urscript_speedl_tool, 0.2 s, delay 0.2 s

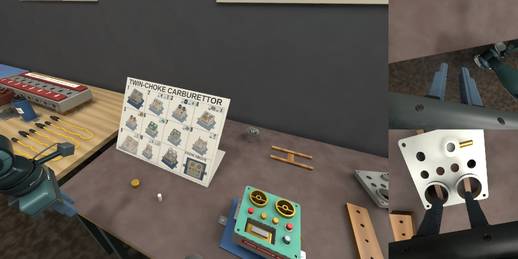R 625 443 303, 0 100 1, 99 0 -11, 36. L -304 409 229, 16 98 13, 66 -1 -75, 20. Base. Head 0 37. Camera 517, 0 60 80, 100 0 0

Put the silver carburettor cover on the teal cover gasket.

speedl(in_tool([0.000, -0.002, 0.049, 0.00, 0.00, 0.00]), a=5) # right
rq_move(171) # right
speedl(in_tool([0.000, 0.000, 0.000, 0.00, 0.00, 0.00]), a=5) # left
rq_move(208) # left
set_base([0.000, 0.000, 0.00])
set_head([0.00, 0.00])
